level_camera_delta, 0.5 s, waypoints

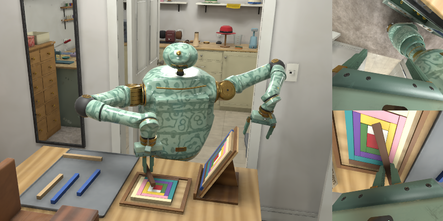R -62 730 1326, 0 100 2, -96 0 -26, 16. L 468 695 1643, -19 96 19, -98 -19 0, 110. Base. Camera 806, 1 33 94, 100 -2 0

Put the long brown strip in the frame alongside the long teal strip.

R605505445499544500493 L500500500500499500500 B500500500
